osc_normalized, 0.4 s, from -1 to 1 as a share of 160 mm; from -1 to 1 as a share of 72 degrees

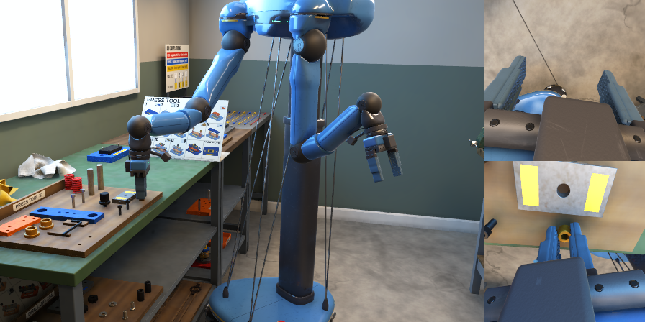R 619 25 890, 0 0 -100, -55 -83 0, 17. L 50 554 998, -4 39 -92, 100 9 0, 94. Base. Camera 1214 1389 1376, -57 -78 -24, -81 59 2

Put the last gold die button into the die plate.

[-0.027, -0.140, 0.231, 0.000, -0.001, 0.007, 1.00, 0.000, 0.000, 0.000, 0.000, 0.000, 0.000, -1.00, 0.000, 0.000, 0.000]
